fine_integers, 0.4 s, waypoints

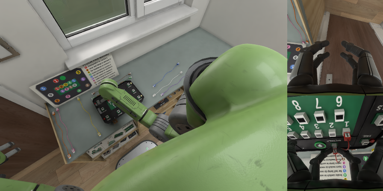R 533 -88 44, 45 -2 -89, 6 100 1, 126, tips 18 -98 131, 18 103 128, -18 11 145, -18 -14 146. L 474 435 147, 49 8 -87, -17 98 0, 30, tips 18 23 147, 18 -23 146, -18 -23 147, -18 23 147. Base. Camera 84 -39 731, 39 -29 -87, -60 -80 0
53323,-8829,4417,796,26747,-47,12610,1833,-9810,13070,1842,10335,12806,-1842,1132,14467,-1842,-1350,14566,47356,43487,14702,-2287,26157,565,2966,1842,2284,14681,1842,-2282,14646,-1842,-2298,14677,-1842,2289,14659,0,0,0

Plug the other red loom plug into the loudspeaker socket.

53299,-8812,4177,785,26797,-41,12610,1918,-8746,13842,1842,10332,12814,-1842,1709,14469,-1842,-1755,14569,47367,43489,14701,-2288,26160,561,2969,1842,2294,14682,1842,-2260,14655,-1842,-2313,14683,-1842,2298,14653,5,-8,-1
